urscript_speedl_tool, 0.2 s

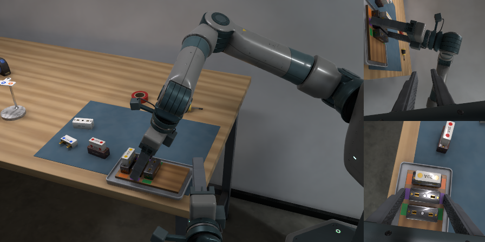R -113 728 828, -37 92 12, 33 1 94, 87. L 36 591 655, -2 0 100, 0 -100 0, 31. Camera 761, 0 57 82, 100 0 0

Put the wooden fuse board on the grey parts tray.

speedl(in_tool([0.008, 0.001, -0.043, 0.00, 0.00, 0.00]), a=5) # right
rq_move(82) # right
speedl(in_tool([0.000, 0.000, 0.000, 0.00, 0.00, 0.00]), a=5) # left
rq_move(194) # left
